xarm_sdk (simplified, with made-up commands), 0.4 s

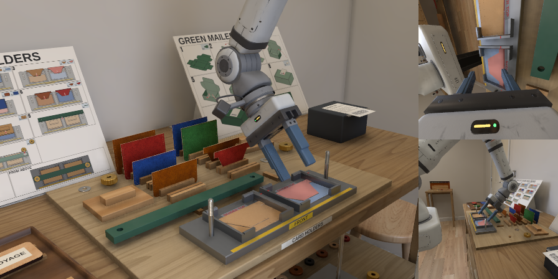R 411 8 895, -65 14 -74, 73 -15 -67, 60. Base. Camera 101 644 1191, 59 -74 -33, -79 -62 -2
arm.set_servo_cartesian([411.5, 7.7, 895.3, -138.1, -0.1, 77.9])
arm.set_gripper_position(464)
base.move(0.0, 0.0, 0.0)

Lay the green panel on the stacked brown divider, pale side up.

arm.set_servo_cartesian([460.6, -4.6, 943.9, -147.7, 0.0, 77.9])
arm.set_gripper_position(170)
base.move(0.1, 0.0, 0.0)
